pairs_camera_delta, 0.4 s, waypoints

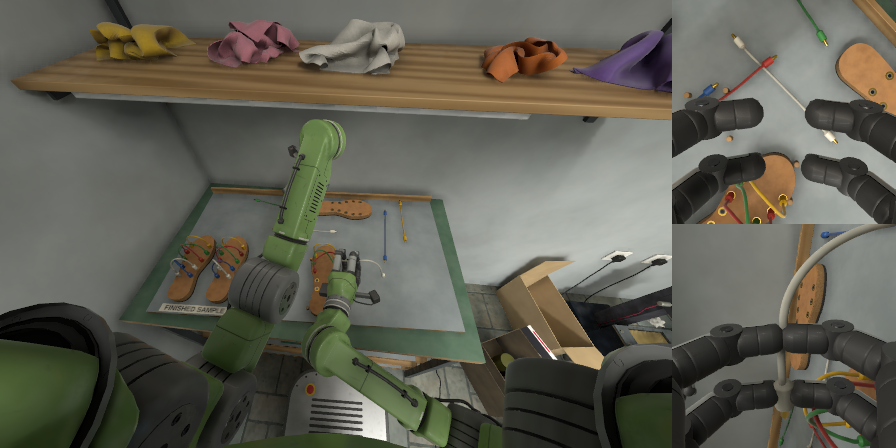R 43 93 628, 25 -57 78, 15 82 55, 0, tips 18 -6 129, 18 6 130, -18 10 128, -18 -11 128. L -97 -89 684, -28 31 91, 75 -52 41, 22, tips 19 19 130, 18 -19 130, -18 -19 131, -18 19 131. Base. Camera 730, 0 -62 -78

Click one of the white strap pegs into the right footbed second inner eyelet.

R: position x=-54 y=+17 z=+6 rotation rx=+7.3 ry=+7.3 rz=-9.0 thumb thumb_x=+0 thumb_y=+24 thumb_z=-22 index index_x=+0 index_y=-36 index_z=-37 middle middle_x=+0 middle_y=-33 middle_z=-31 ring ring_x=+0 ring_y=+35 ring_z=-31 | L: position x=+0 y=+0 z=+0 grip=-1 thumb thumb_x=+0 thumb_y=+0 thumb_z=+0 index index_x=+0 index_y=-1 index_z=+0 middle middle_x=+0 middle_y=+0 middle_z=+0 ring ring_x=+0 ring_y=+0 ring_z=+0 | base forward=+0 left=+0 turn_left=+0.0
